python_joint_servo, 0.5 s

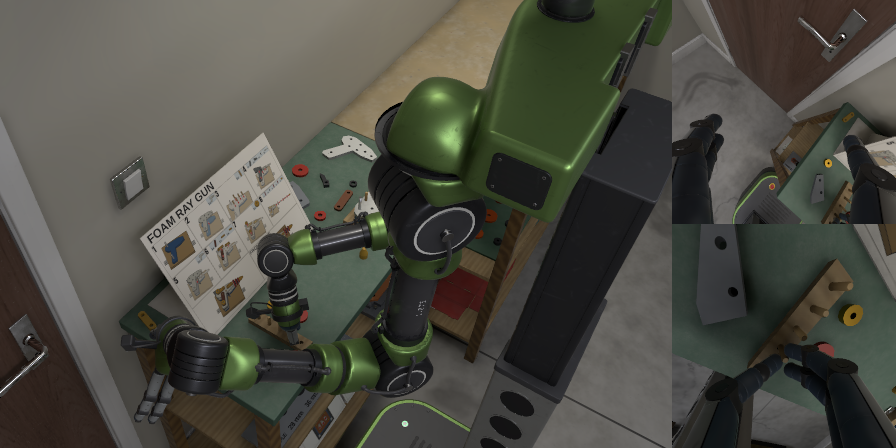R joints -46 17 66 30 -89 90, 376 124 45, 5 -21 -98, 71 -68 18, 1, tips 0 -10 146, 12 9 147, -12 6 146. L joints 52 -6 126 53 -98 86, 421 460 287, 45 21 -87, 61 -78 13, 126, tips 0 75 145, 12 -74 147, -12 -74 147. Torso joints 816. Base. Camera -132 779 1281, 36 -58 -73, -83 -55 3
right.servo_j([-0.797, 0.290, 1.146, 0.516, -1.545, 1.573])
right.gripper.move(0.001)
right.move_thumb(0.000, -0.010, 0.146)
right.move_index(0.012, 0.009, 0.147)
right.move_middle(-0.012, 0.006, 0.146)
left.servo_j([0.900, -0.098, 2.203, 0.924, -1.705, 1.503])
left.gripper.move(0.126)
left.move_thumb(0.000, 0.075, 0.145)
left.move_index(0.012, -0.074, 0.147)
left.move_middle(-0.012, -0.074, 0.147)
torso.move(0.816)
base.move(0.000, 0.000, 0.000)

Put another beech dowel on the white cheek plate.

right.servo_j([-0.797, 0.283, 1.188, 0.516, -1.575, 1.590])
right.gripper.move(0.000)
right.move_thumb(0.000, -0.005, 0.144)
right.move_index(0.012, 0.005, 0.145)
right.move_middle(-0.012, 0.008, 0.146)
